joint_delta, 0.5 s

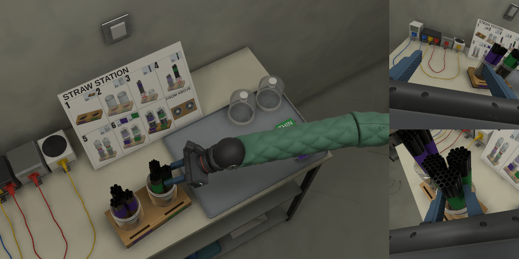R joints 103 41 -101 105 -88 27 7, 851 7 180, 43 72 -54, 86 -51 0, 33. L joints 36 97 -36 139 10 -33 -88, 656 419 244, 97 -19 -12, -18 -98 8, 110. Torso joints 463. Base. Camera 379 234 1407, 39 -27 -88, -59 -81 -2

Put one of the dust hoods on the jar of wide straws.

R501505501504502503498513 B500500500
